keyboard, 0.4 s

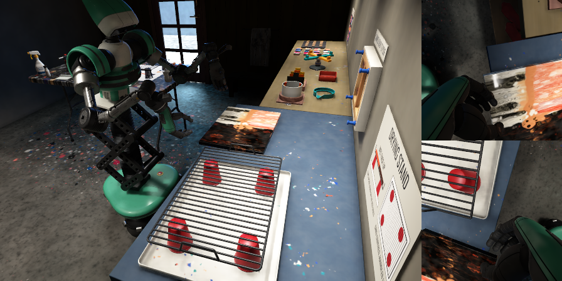R -111 502 938, 73 44 53, -19 87 -46, 28, tips 15 26 124, 21 69 125, 4 68 125, -12 69 121, -28 71 109. L 48 504 1387, 22 44 -87, -14 -87 -47, 28, tips 15 -25 125, 21 -68 125, 4 -68 125, -13 -69 121, -27 -71 109. Base. Camera 1480, -3 52 85, 100 5 0

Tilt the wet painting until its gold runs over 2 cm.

R> a11 f49 w83 i7 l7 z8 L> a34 f49 s10 k10 e2 z8
